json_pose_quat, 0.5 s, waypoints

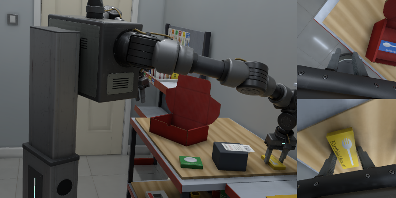R 631 -487 29, 16 24 -96, -82 57 1, 53. L 479 181 148, 26 1 -96, 2 -100 0, 30. Base. Camera -795 -1184 599, 68 70 -23, 73 -68 8
{"right": {"position": [0.631, -0.487, 0.029], "rotation": [0.131, -0.456, 0.878, 0.071], "gripper": 0.053}, "left": {"position": [0.479, 0.181, 0.148], "rotation": [0.003, -0.991, -0.010, -0.132], "gripper": 0.030}, "base": [0.000, 0.000, 0.000]}

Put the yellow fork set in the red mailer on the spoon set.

{"right": {"position": [0.630, -0.487, 0.044], "gripper": 0.043}}
